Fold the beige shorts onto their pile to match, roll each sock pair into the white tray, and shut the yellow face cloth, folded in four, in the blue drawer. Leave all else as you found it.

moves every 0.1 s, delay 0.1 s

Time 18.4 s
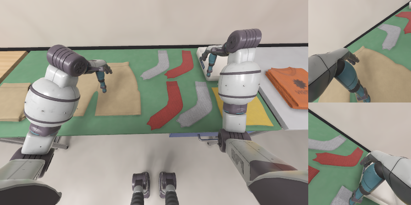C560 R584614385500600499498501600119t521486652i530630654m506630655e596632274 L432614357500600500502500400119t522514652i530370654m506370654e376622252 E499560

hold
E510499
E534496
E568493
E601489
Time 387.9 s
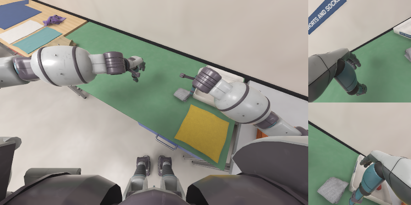C563 R569634352508599512554486583119t521486652i530628654m506630655e643608259 L477629370505599513466514407070t521488653i530397654m506397654e357559302 E500563

R489510504
R488511505500501500500
R488513505
R487515504
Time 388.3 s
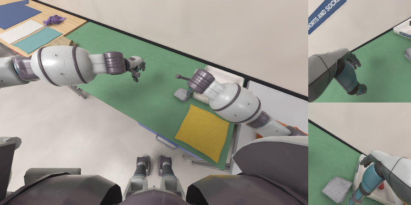C563 R565638354508599511555486583119t521486652i530628654m506630655e639612261 L477629370505599513466514407070t521488653i530397654m506397654e357559302 E500563

R487516504500501500500
R488517504
R490519504e491508502
R491520504501501500500e492507501
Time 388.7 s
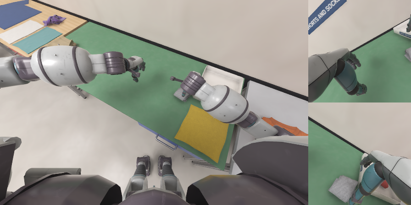C563 R559645355508599511556486582119t521486652i530628654m506630655e634617263 L477629370505599513466514407070t521488653i530397654m506397654e357559302 E500563

R494521503
R495522502
R496522502 L500500500
R496522502
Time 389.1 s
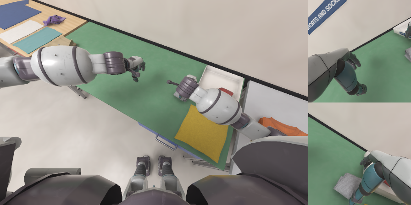C563 R557654357508599512556486581119t521486652i530628654m506630655e631620262 L477629370505599513466514407070t521488653i530397654m506397654e357559302 E500563

R497522501
R498522501e498503497
R499520501
R500519501
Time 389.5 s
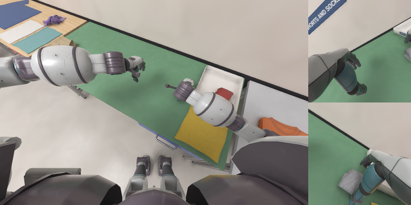C563 R556663357508599512556486581119t521486652i530628654m506630655e629623260 L477629370505599513466514407070t521488653i530397654m506397654e357559302 E500563

R499517500
R499514499
R500508500
R500503500
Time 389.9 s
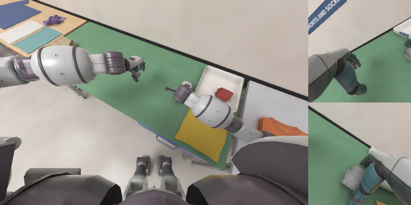C563 R556670357508599512556486581119t521486652i530628654m506630655e628624259 L477629370505599513466514407070t521488653i530397654m506397654e357559302 E500563

hold
Rt500505502i500498501m500499500
Ri500496501m500495500
hold
Rt500501500i500501500m500501500
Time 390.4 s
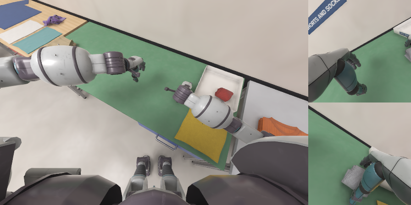C563 R556670357508599512556486581117t522490653i530626655m506628655e628624258 L477629370505599513466514407070t521488653i530397654m506397654e357559302 E500563

Rt500506501i500498500m500501500
Rt500501500i500499500m500499500
Rt500503501i500498501
Rt500509502i500494501m500495500
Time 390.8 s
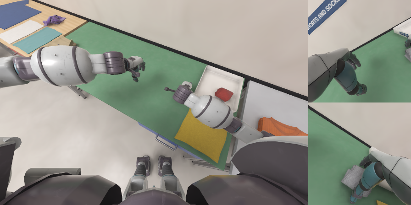C563 R556670357508599512556486581111t521494654i530623655m506627655e628624258 L477629370505599513466514407070t521488653i530397654m506397654e357559302 E500563

Rt500497500i500500499m500499500
Rt500497499i500500499m500497500
Rt500503500i500499500m500497500
Rt500497499i500499500m500499500
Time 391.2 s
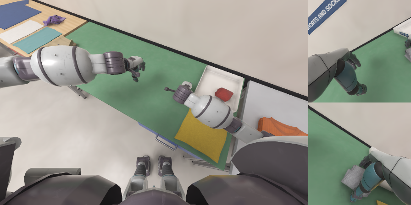C563 R556670357508599512556486581108t521494654i530622655m506624655e628624258 L477629370505599513466514407070t521488653i530397654m506397654e357559302 E500563

Rt500499499m500499500
Rt500504501i500495501m500496500
Rt500499500i500500499m500499500
Rt500501499i500499499m500498500
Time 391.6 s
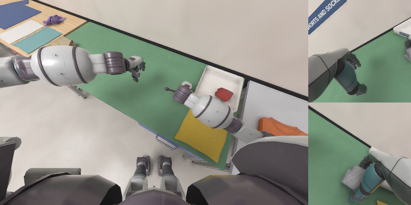C563 R556670357508599512556486581104t521496654i530619655m506620655e628624258 L477629370505599513466514407070t521488653i530397654m506397654e357559302 E500563

Rt500501500i500501500m500499500
Rt500516502i500491502m500493500
Rt500499499i500498500m500498500
Rt500497498i500499499m500499500
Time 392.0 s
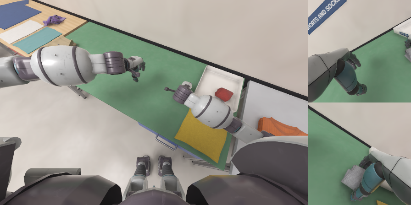C563 R556670357508599512556486581096t521501655i530617656m506617655e628624258 L477629370505599513466514407070t521488653i530397654m506397654e357559302 E500563

Rt500494498
Rt500499500m500498500
Rt500508501i500494501m500495500
Rt500503500i500498500m500498500
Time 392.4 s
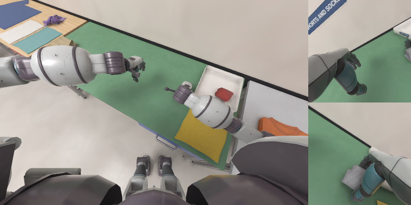C563 R556670357508599512556486581096t521499653i530615655m506616655e628624258 L477629370505599513466514407070t521488653i530397654m506397654e357559302 E500563

Ri500499500
Rt500502500i500498500m500497500
Rt500515500i500490500m500493499
Rt501522500i500485500m500491499
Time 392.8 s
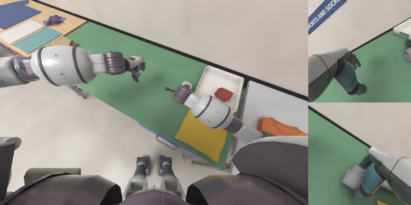C563 R556670357508599512556486581089t521503654i530612655m506612655e628624258 L477629370505599513466514407070t521488653i530397654m506397654e357559302 E500563

Rt501521499i500486499m500491499
Rt501512499i500490499m500490500
Rt500505499i500494499m500491500
Rt499497499i500501500m500497500
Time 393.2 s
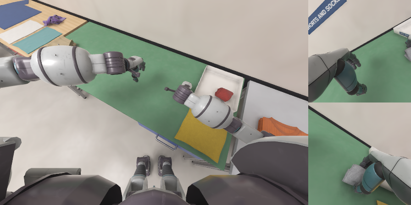C563 R556670357508599512556486581052t522526653i530595654m506601654e628624258 L477629370505599513466514407070t521488653i530397654m506397654e357559302 E500563

Rt499488501i500508501m500506501
Rt499483501i500513501m500511501
Ri500510500
hold
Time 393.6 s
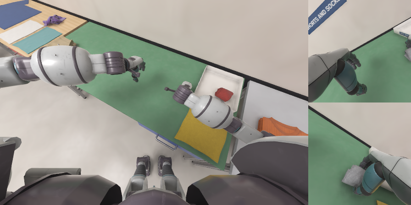C563 R556670357508599512556486581066t521516654i530602655m506603655e628624258 L477629370505599513466514407070t521488653i530397654m506397654e357559302 E500563

hold
hold
Rt500501500i500498500m500498500
Rt500503500i500497500
Rt501514499i500490500m500495499
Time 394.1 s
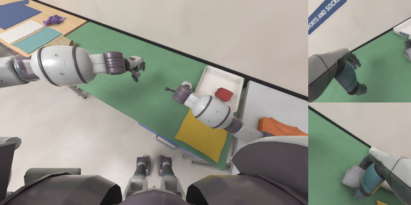C563 R556670357508599512556486581076t521509654i530606655m506606655e628624258 L477629370505599513466514407070t521488653i530397654m506397654e357559302 E500563

Rt502525497i500483499m500491498
Rt502530495i500480498m500488498
Rt501520497i500485498m500488499
Rt500508499m500491500
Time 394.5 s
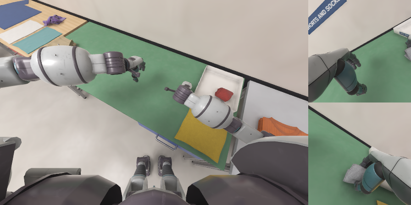C563 R556670357508599512556486581034t523537650i530587653m506595653e628624258 L477629370505599513466514407070t521488653i530397654m506397654e357559302 E500563

Rt499496501i500501500m500498500
Rt499485502i500510501m500505501
Rt499479503i500514502m500509502
Rt499482502i500512501
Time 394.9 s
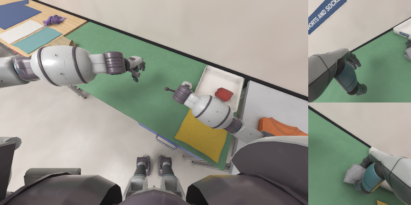C563 R556670357508599512556486581041t522530652i530590654m506593653e628624258 L477629370505599513466514407070t521488653i530397654m506397654e357559302 E500563

Rt499490501
Rt500497500i500502500m500502500
hold
Rt500503500i500498501m500498500
Rt500505500i500498500m500498500
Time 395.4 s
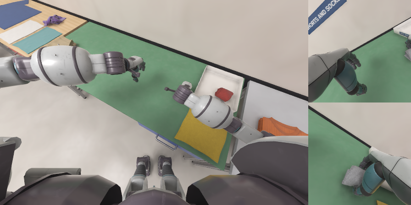C563 R556670357508599512556486581062t521517653i530599654m506599655e628624258 L477629370505599513466514407070t521488653i530397654m506397654e357559302 E500563

Rt501512499i500494499m500496499
Rt501518498i500490499m500494499
Rt501518497i500489499m500493499
Rt501515497i500489499m500493499
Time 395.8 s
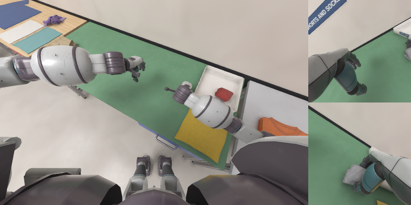C563 R556670357508599512556486581039t522532652i530590654m506593654e628624258 L477629370505599513466514407070t521488653i530397654m506397654e357559302 E500563

Rt500507499m500494499
Rt499500501i500497500m500496500
Rt499498501
Rt499496501i500501501
Rt499493502i500502501m500500501
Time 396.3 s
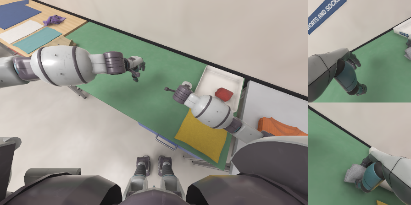C563 R556670357508599512556486581026t522538652i530583654m506587653e628624258 L477629370505599513466514407070t521488653i530397654m506397654e357559302 E500563

Rt500496502m500501501
Rt500502500i500498500m500499500
Rt501507498i500496499
Rt500508498i500495499m500497499
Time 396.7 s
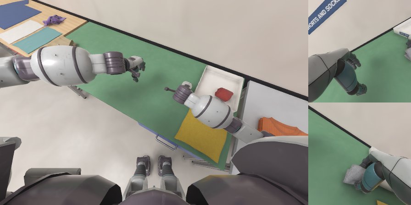C563 R556670357508599512556486581032t521533653i530585655m506587654e628624258 L477629370505599513466514407070t521488653i530397654m506397654e357559302 E500563

Rt501511497i500493498m500496499
Rt501516495i500489497m500494498
Rt501515496
Rt502515496i500490498m500495499
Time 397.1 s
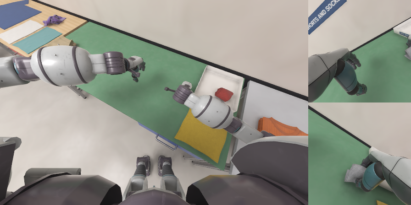C563 R556670357508599512556486581017t522544651i530579653m506583653e628624258 L477629370505599513466514407070t521488653i530397654m506397654e357559302 E500563

Rt503521492i499485495m500493498
Rt503521492i499484495m500492498
Rt502518494i499486496
Rt502515495i500488497m500495499
Rt501512496i500489497
Rt501508498i500492498m500497500
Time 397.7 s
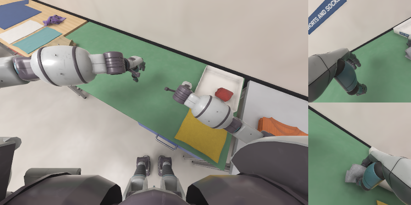C563 R556670357508599512556486581013t522546651i530578654m506580653e628624258 L477629370505599513466514407070t521488653i530397654m506397654e357559302 E500563

Rt501505499i500495499m500498500
Rt500502500i500496499m500499500
Rt500501500i500497500
Rt500501500i500498500
Rt500501500i500499500
Rt500501500
Rt500503499i500497499m500499500
Rt501509497i500493498m500497499
Rt502515496i500490497m500495499
Rt502517494i500488496m501494498
R500499500t502517494
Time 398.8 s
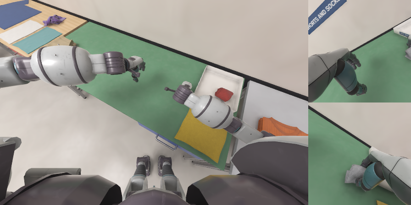C563 R556670357508599512556486581014t522544652i530577654m505580654e628624258 L477629370505599513466514407070t521488653i530397654m506397654e357559302 E500563

R500493500499500501500t501515495
R500487501498500501500i499490497
R500483501498500501500t501513496
R500482501498500501500e503495508
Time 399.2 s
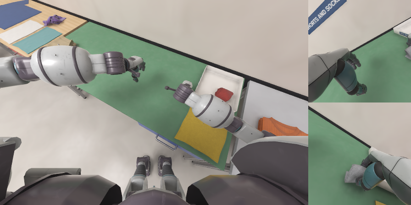C563 R556667357507599511557487581012t522545652i530576654m506579654e628624259 L477629370505599513466514407070t521488653i530397654m506397654e357559302 E500563

R501480501498500501500t501512496i500491497m500496499e504494508
R501480501497500502500e503494508
R501480501497500502500t501511497
R502479502497500502500i500492498
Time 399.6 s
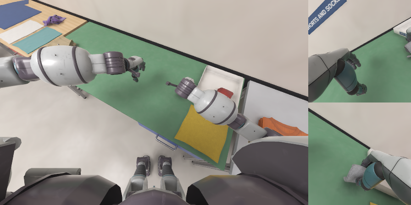C563 R556659357505600508557491582013t522545652i530576654m506579654e629622262 L477628370505599513466514407070t521488653i530397654m506397654e357559302 E500563

R504479502496500502500
R505478503496499502500t501511497
R508476504496499503500t501510497i499493498m500497499
R511476504495499503500t501509497
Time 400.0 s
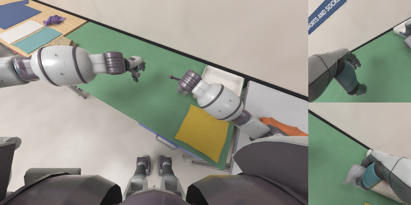C563 R557650358502600503557497582013t522544652i530576654m506579654e630620265 L477629370505599513466514407070t521488653i530397654m506397654e357559302 E500563

R514477505495499503500t501508498i500494499e510487508
R515478506495499503500t501507498m500498499e511486507
R517479506495499504500i500495498e511486505
R518482506494499504500t500507498i499495498
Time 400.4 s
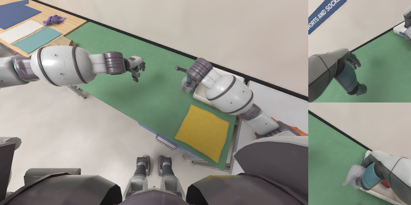C563 R562641360498600496555504583014t522543653i530577655m506579654e634615268 L477629370505599513466514407070t521488653i530397654m506397654e357559302 E500563

R519488507494499503500t500506499i499496499m500498500
R520492508495499503500
R521495507495499504500t501508498i500495499
R523497507494499504500t501507498m500497499
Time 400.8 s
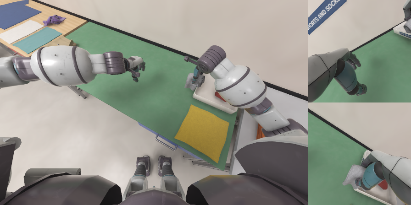C563 R569635362493599488554514583015t521542653i529577655m506579654e638610269 L477628370505599513466514407070t521488653i530397654m506397654e357559302 E500563

R525498507494499503500t500505498i500496499m500498499
R527498508495499503500t500503499i500497499
R528499508495499503500t500503499i500498499m500499500
R529498509495499503500
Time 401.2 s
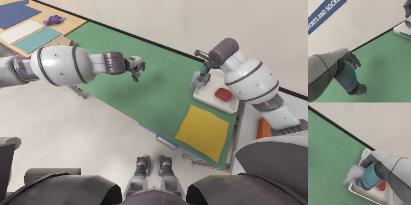C563 R579634365488597480551524583016t521542653i530577655m506579654e642606267 L477628370505599513466514407070t521488653i530397654m506397654e357559302 E500563

R529499509495499503500t500505499i500497499
R529499510495499503500t500507498i500495499m500498499e509487499
R529499510495499503500
R528498511495500503500
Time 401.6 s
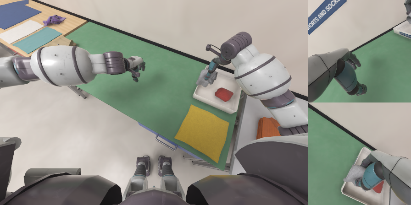C563 R591634368484595472549532581016t521542653i530577654m506579654e646601266 L477629370505599513466514407070t521488653i530397654m506397654e357559302 E500563

R525501511495499503500
R523500513495499503500
R521500513495499503500i500496499
R519500513496500503500
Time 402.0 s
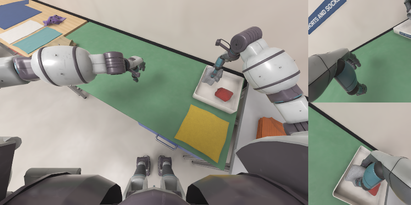C563 R602633373480591465546541579015t521542653i530576654m506579654e647598269 L477629370505599513466514407070t521488653i530397654m506397654e357559302 E500563

R517503513496500503500
R516505514496500502500
R515508513495500502500
R514509513495500502500
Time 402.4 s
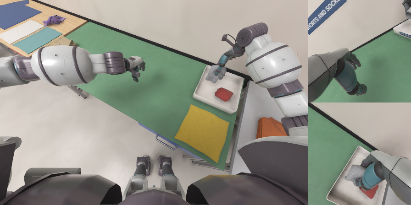C563 R609634378476588459544548576015t521542653i530576654m506579654e646597273 L477629370505599513466514407070t521488653i530397654m506397654e357559302 E500563

R514510513496500502500
R513511513497500502500
R512512512497500502500
R511511511497500502500
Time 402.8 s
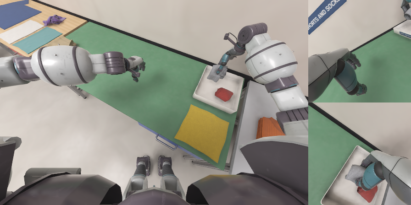C563 R615638383473584453542555573015t521542653i530576654m506579654e643597279 L477629370505599513466514407070t521488653i530397654m506397654e357559302 E500563

R509511511497500501500
R508511510497500501500
R507510510497500501500
R506508508498500501500
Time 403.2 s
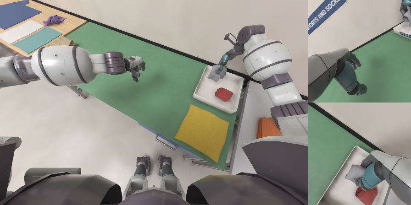C563 R619643388470580449540559570015t521542653i530576654m506579654e639597284 L477629370505599513466514407070t521488653i530397654m506397654e357559302 E500563

R503504505
R501502501500500500500
hold
hold
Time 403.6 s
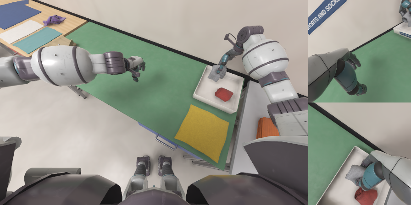C563 R620645390469579447539561568015t521542653i530576654m506579654e637597287 L477629370505599513466514407070t521488653i530397654m506397654e357559302 E500563

hold
hold
hold
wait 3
R501500501501500499500
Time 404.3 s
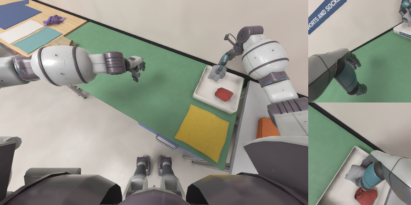C563 R620645390469579447540561568015t521542653i530576654m506579654e638597287 L477629370505599513466514407070t521488653i530397654m506397654e357559302 E500563

R501501501503500498500
R500501501504500498500
R500502501505500497500
R500502501506500497500
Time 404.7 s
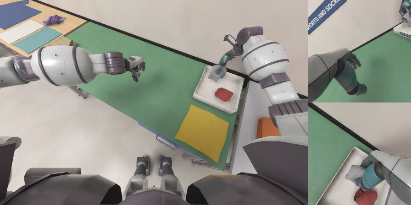C563 R621646390471582450541557571015t521542653i530576654m506579654e638597285 L477629370505599513466514407070t521488653i530397654m506397654e357559302 E500563

R500503501506500497500
R500503501507500496500
R500503501507500496500
R500503500507500496500
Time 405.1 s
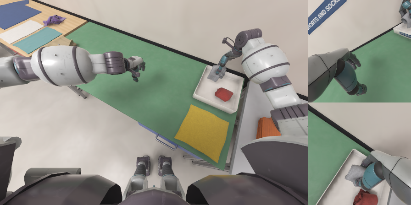C563 R621647391476588458544548576015t521542653i530577654m506579654e640598281 L477629370505599513466514407070t521488653i530397654m506397654e357559302 E500563

R499504499508500496500
R499504499509500496500
R499505499508500496500
R499505499508500495500
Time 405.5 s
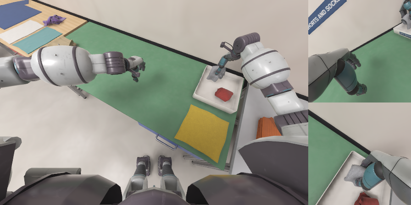C563 R621649391482593469546536581015t521542653i530577654m506579654e643600276 L477629370505599513466514407070t521488653i530397654m506397654e357559302 E500563

R499506499509500495500
R499507498509500495500
R499506498508500496500
R499506497508500496500
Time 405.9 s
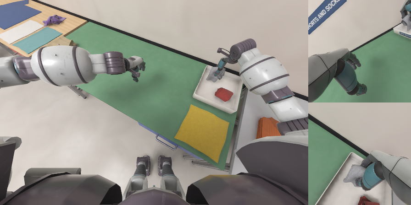C563 R621652391489597480549523584015t521543653i530577655m506579654e645601269 L477629370505599513466514407070t521488653i530397654m506397654e357559302 E500563

R498507496508500496500e507501485
R498508496508500495500
R497509496507500496500
R497508495508500496500
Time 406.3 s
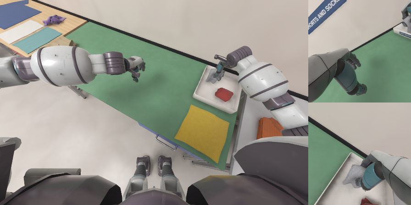C563 R620654390495599491550510586015t521543653i530577655m506579654e647602263 L477628370505599513466514407070t521488653i530397654m506397654e357559301 E500563

R497509494507500496500
R496511492
R495512491
R493514489
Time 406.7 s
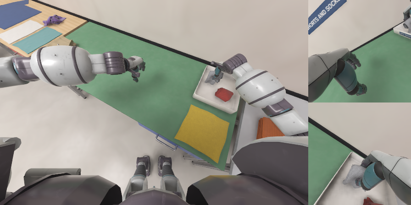C563 R619658388499600499550502587015t521543653i530577655m506579654e648604258 L477628370505599513466514407070t521488653i530397654m506397654e357559302 E500563

R492514487499500501500
R492513485
R492511485499500501500
R492509486498500501500
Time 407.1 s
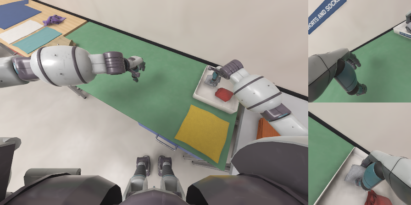C563 R616664382498600498550503587015t521543653i530577655m506579654e648605253 L477628370505599513466514407070t521488653i530397654m506397654e357559301 E500563

R493507488498500501500
R493506489498500501500
R494506489
R495504490499500501500
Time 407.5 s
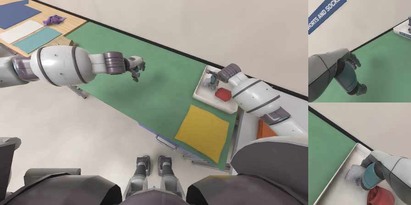C563 R613667377497600495550506586015t521543653i530577655m506579654e648606250 L477628370505599513466514407070t521488653i530397654m506397654e357559301 E500563

R495503492
R497502495499500500500
hold
hold
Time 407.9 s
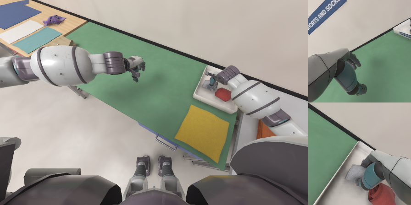C563 R611668374497600494550507586015t521543653i530577655m506579654e648606249 L477628370505599513466514407070t521488653i530397654m506397654e357559302 E500563

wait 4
Rt500503499i500497499
Rt500497500i500501500m500499500
Rt500495500i500502500m500500501
Rt500495500i500502500
